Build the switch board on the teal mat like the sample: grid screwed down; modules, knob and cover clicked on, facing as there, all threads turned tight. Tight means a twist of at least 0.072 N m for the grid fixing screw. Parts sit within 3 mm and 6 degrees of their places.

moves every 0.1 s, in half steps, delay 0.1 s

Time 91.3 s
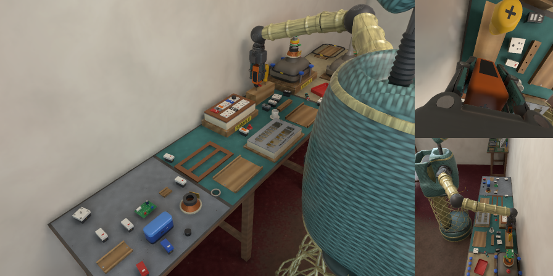C537 R555688642500600500573500432041e641593564

hold
R500496496
R500476496
R500452496
R498434495
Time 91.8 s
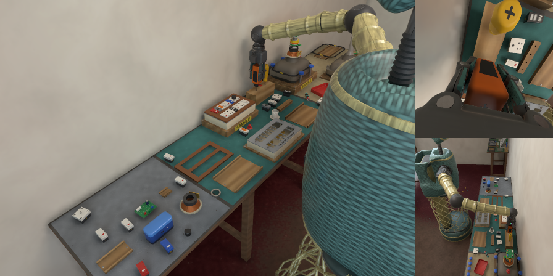C537 R556685642500600500573500432041e643592564

R497430492
R495426482e510498498
R494428466
R490442433
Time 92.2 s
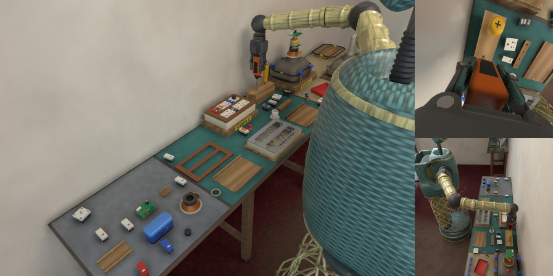C537 R555672641500600500573500431041e646590563

R485456404
R484466390
R483470387
R482476387
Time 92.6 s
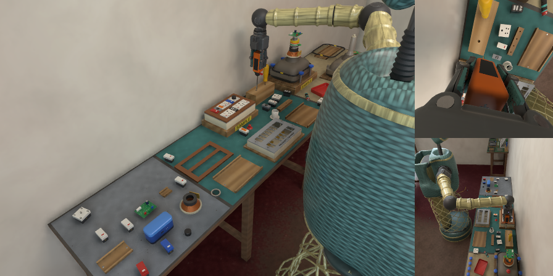C537 R553662624500600501573501431041e655591560

R482482387
R483492387
R483502387
R485510388e526532493
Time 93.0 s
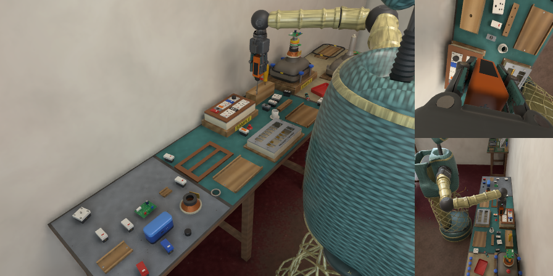C537 R550658600500600501573501431041e661593558

R485514393
R487518394
R487518394
R490520397
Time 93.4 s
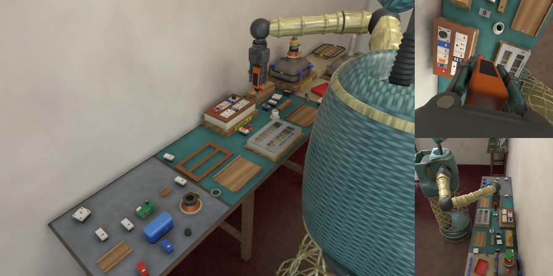C537 R546660576500600501573501432041e663596558

R489520399
R491520400
R493522401
R493524403
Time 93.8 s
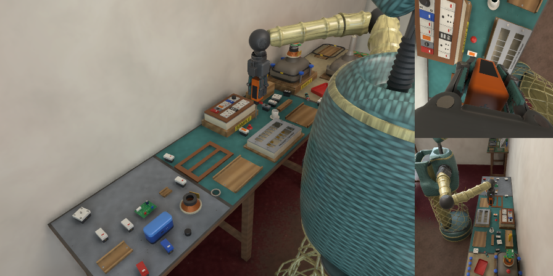C537 R542664549500600502573501432041e661594559

R494524408e469488509
R491524427e473494509
R492524452
R496516476
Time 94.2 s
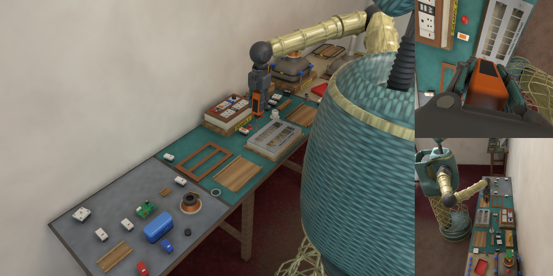C537 R541669533500600501573500431041e656592560

R499508493
R502504501
R500504500
hold
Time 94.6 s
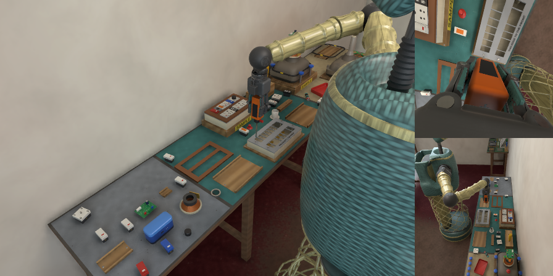C537 R540672531500600500573500432041e654592561

R497500496
R499500497
R500502500
hold
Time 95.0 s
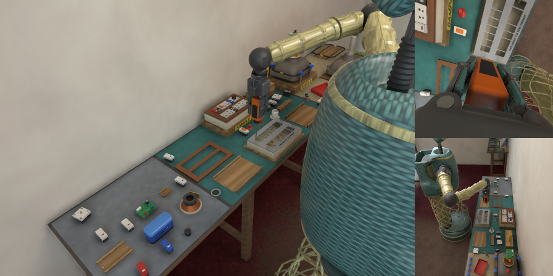C537 R540673530500600500573500432041e654592561

hold
hold
hold
hold
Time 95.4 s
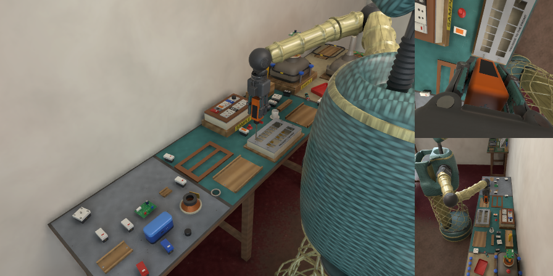C537 R540673531500600500573500432041e654592561

R500496500
R502496501
R500496500
hold
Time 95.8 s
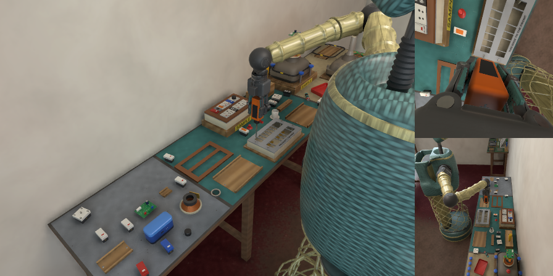C537 R540673531500600500573500432041e654592561

hold
hold
R500508500
R500518500498500499500
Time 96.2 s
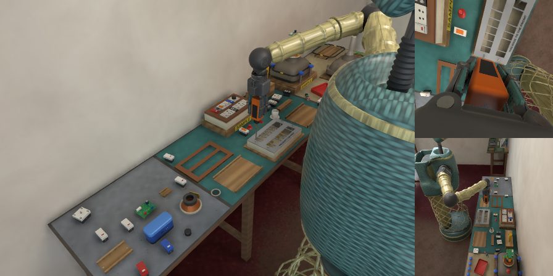C537 R540673531500600500573500432041e654592561

R500518500
R501512498
R499510497
R499512497
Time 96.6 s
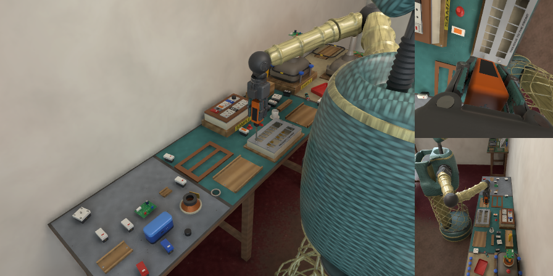C537 R540677531500600499573499431041e653593561

R499514497
R500516500
hold
R500518500
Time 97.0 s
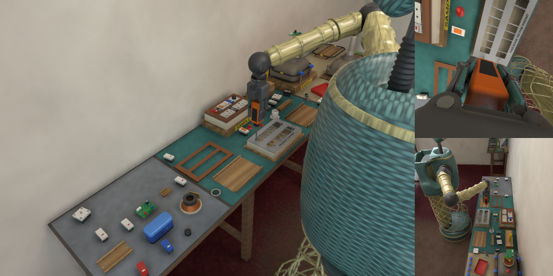C537 R540677531501600499573499432041e652592561

hold
hold
R500518500
hold
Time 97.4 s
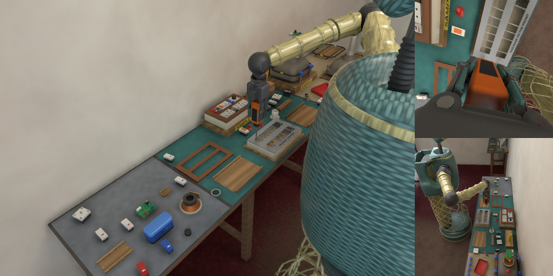C537 R540677531501600500573499432041e652592561

hold
R500518500
hold
R500518500
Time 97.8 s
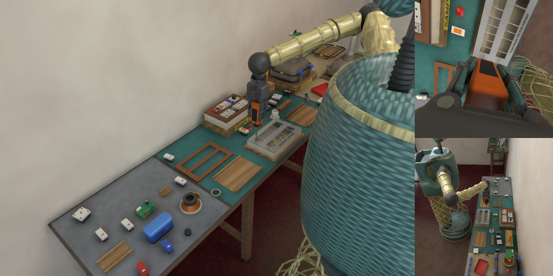C537 R540678531501600500573499432041e652592561

hold
hold
hold
hold
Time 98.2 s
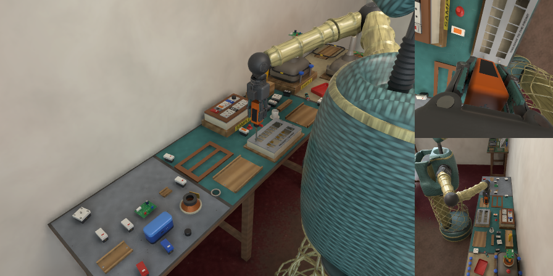C537 R540678531501600500573499432041e652592561

hold
hold
hold
hold
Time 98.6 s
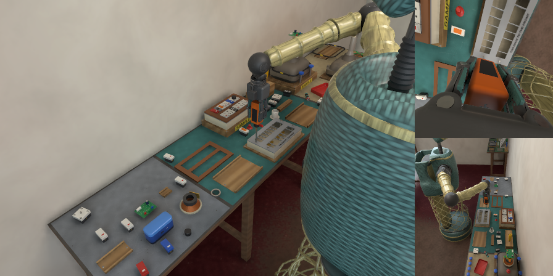C537 R540678531501600500573499432041e652592561

hold
hold
hold
hold
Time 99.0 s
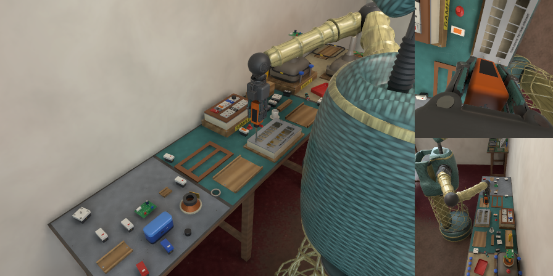C537 R540678531501600500573499432041e652592561

hold
hold
hold
hold
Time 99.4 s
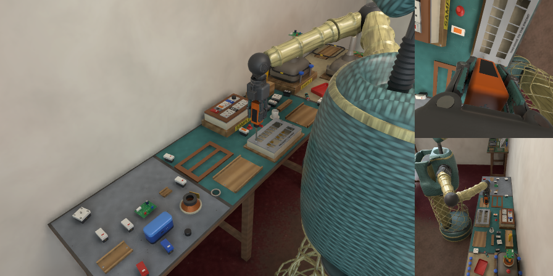C537 R540678531501600500574499432041e652592561

hold
hold
hold
hold
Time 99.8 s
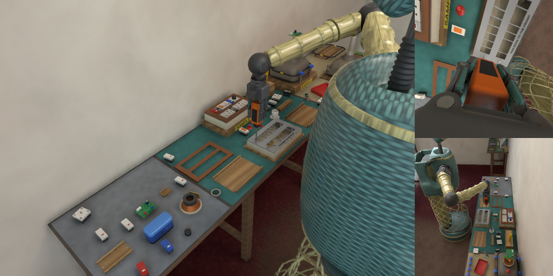C537 R540678531501600499574499433041e652592561

hold
R502506501
R502498501500502500500
R500496500500498500500
R500496500502494501500
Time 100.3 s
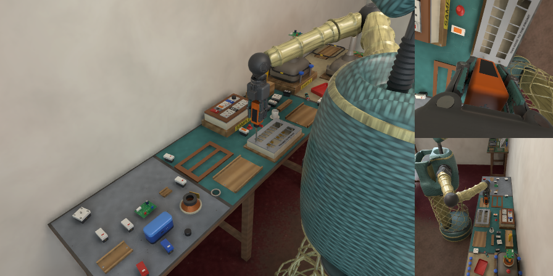C537 R540678531501600499574499433041e653593561

R501496498502492501500
R499494497502492501500
R498490499
R501482498
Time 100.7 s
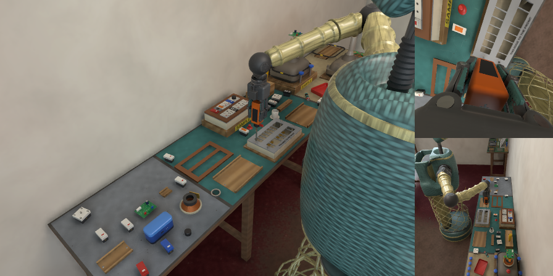C537 R540678531500600499577499437041e653593561

R506472492
R515468483500502500500
R534476466501506498500
R552488452501510498500
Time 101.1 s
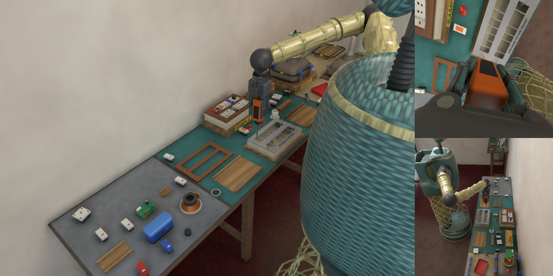C537 R542673530500600500577500437041e656593560

R549494455500508500500
R534498467498506499500
R518504482
R505506494
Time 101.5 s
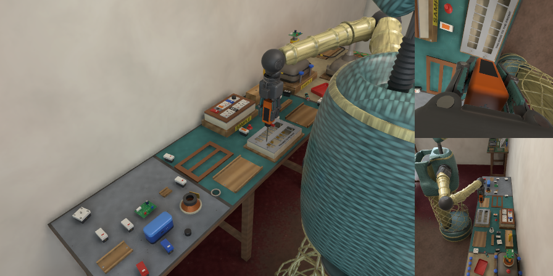C537 R552672520500600500573499432041e665599557

R501504498
hold
R499498497
hold
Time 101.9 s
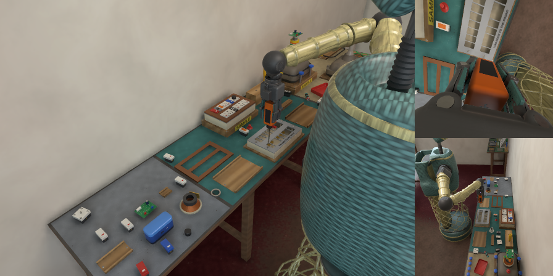C537 R552673520501600499573499432041e665599557

hold
hold
R501510498
R499520497502502501500
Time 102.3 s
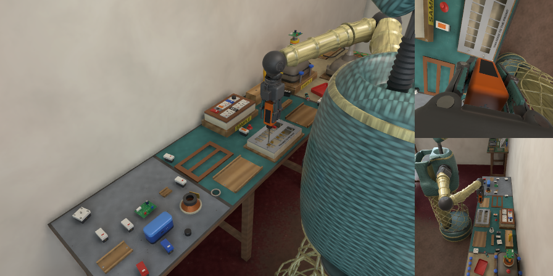C537 R552673520501600499573499432041e665599557

R498518499
R498510499499502502500
R501510498
R501514498
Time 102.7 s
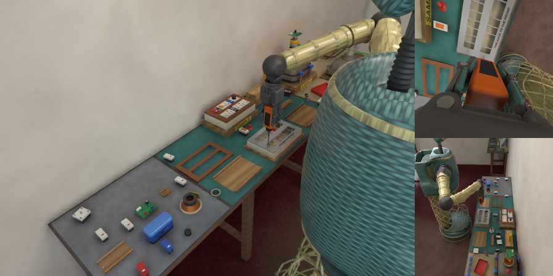C537 R552676520500600500572500431041e664599558

R498518499
R498522499
hold
hold
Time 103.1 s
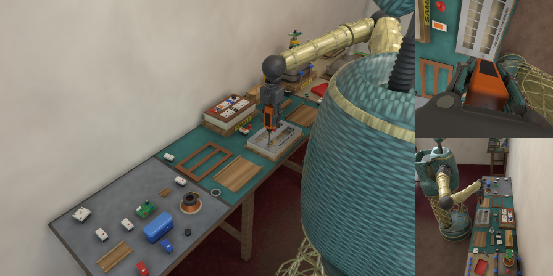C537 R552677520502600500572498431041e663598558

R498522504
hold
R501524503
hold
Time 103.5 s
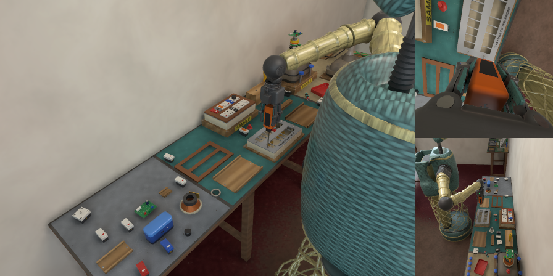C537 R552677520501600500572500431041e664599558

hold
hold
R501524503
hold
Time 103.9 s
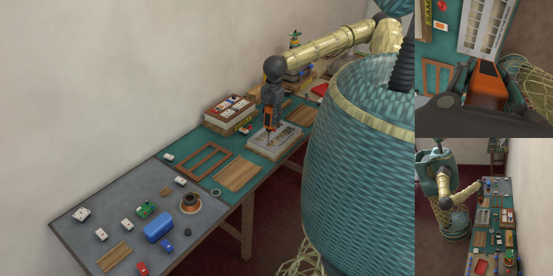C537 R552677520500600500572500431041e664599557

R497524501499500502500
hold
hold
hold
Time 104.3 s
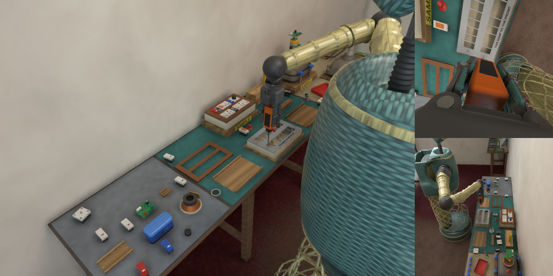C537 R552677520500600501572500431041e664599558

hold
hold
hold
hold
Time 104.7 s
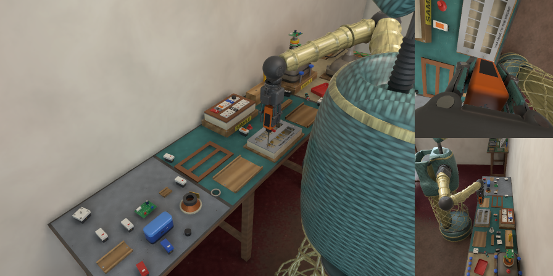C537 R552677520500600501572500431041e664599558

hold
hold
hold
hold
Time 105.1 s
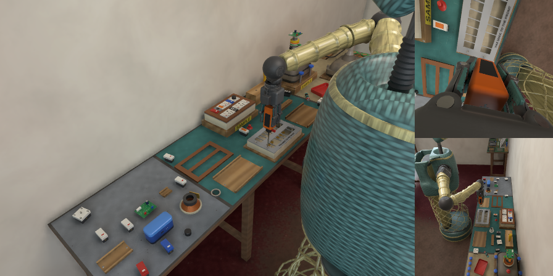C537 R552677520500600500572500431041e664599558

hold
hold
hold
hold
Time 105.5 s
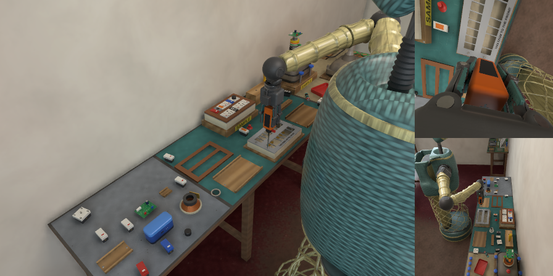C537 R552679520500600501572501431042e663599558

hold
hold
hold
hold
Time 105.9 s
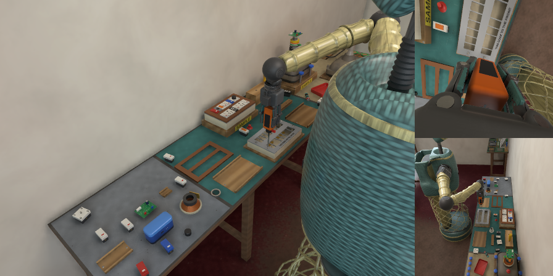C537 R552679520501600502572501431041e663599558

hold
hold
hold
hold
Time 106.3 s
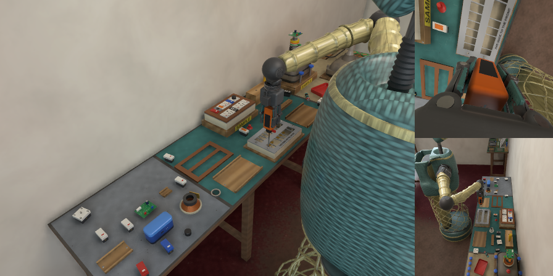C537 R552679520501600501572500431041e663598558

hold
hold
hold
hold
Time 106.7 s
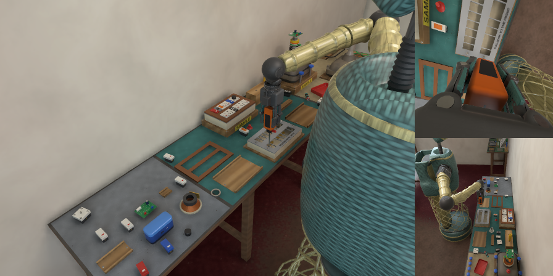C537 R552679520502600500572499431041e662598558

hold
hold
hold
hold
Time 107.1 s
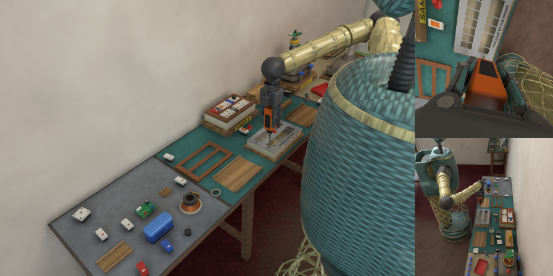C537 R552679519503600498572497431041e662598558

hold
hold
hold
hold
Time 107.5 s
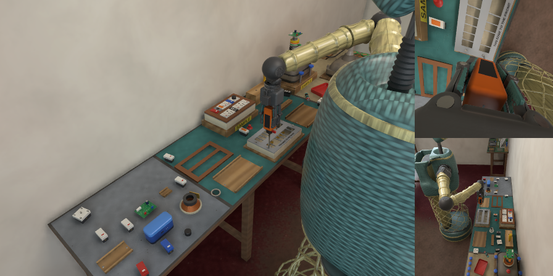C537 R552679519500600497572498431041e664599558

hold
hold
hold
hold
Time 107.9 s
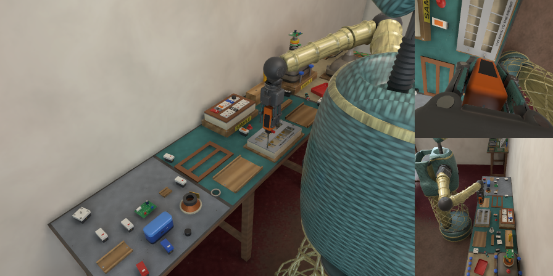C537 R551679520497600499572501431041e665600557

hold
hold
hold
hold
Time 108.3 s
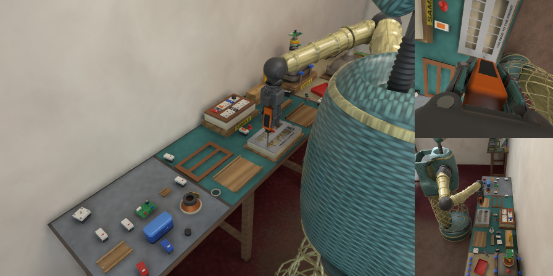C537 R552679520498600501572502431041e665600557

hold
hold
hold
hold
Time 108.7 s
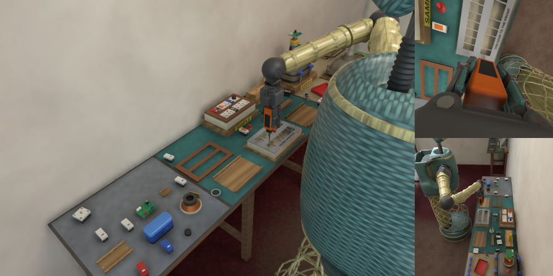C537 R552679520502600501572499431041e662598558

hold
hold
hold
hold
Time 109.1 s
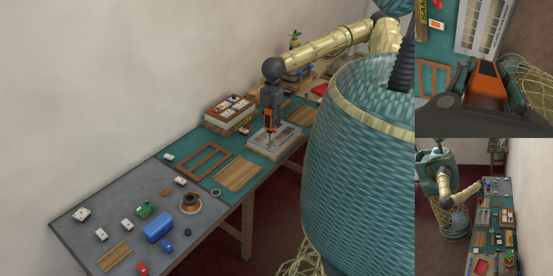C537 R552679519502600498572497431041e663599558

hold
hold
hold
hold
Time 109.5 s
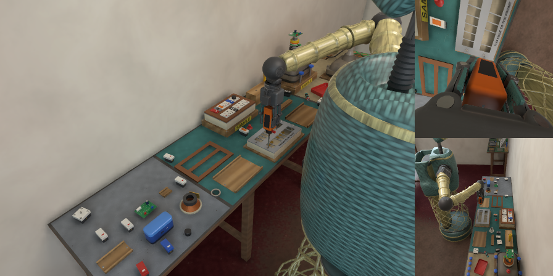C537 R552679519499600497572499431041e665600557

hold
hold
hold
hold
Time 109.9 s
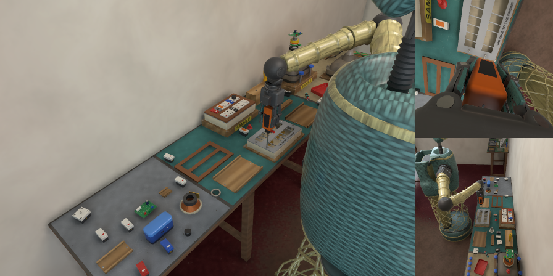C537 R551679520497600500572502431041e666601557

hold
hold
hold
hold
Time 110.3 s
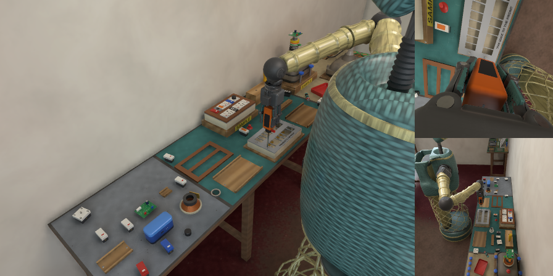C537 R552679520500600502572502431041e664599557

R500510496
hold
hold
hold
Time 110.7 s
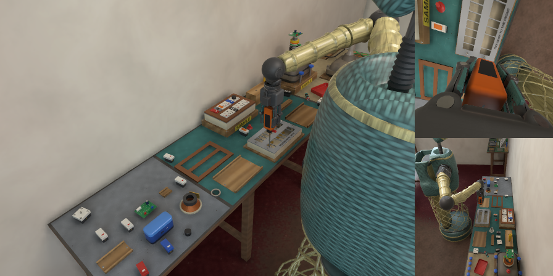C537 R552679520502600501572499431041e662598558

hold
hold
hold
hold
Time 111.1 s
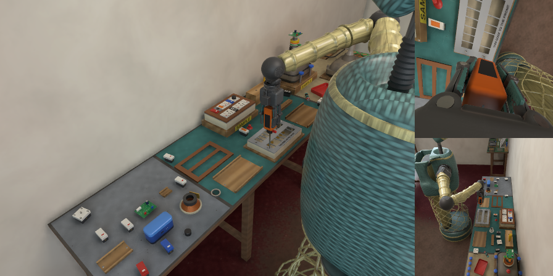C537 R552679519502600498572497431041e663599558

hold
hold
hold
hold
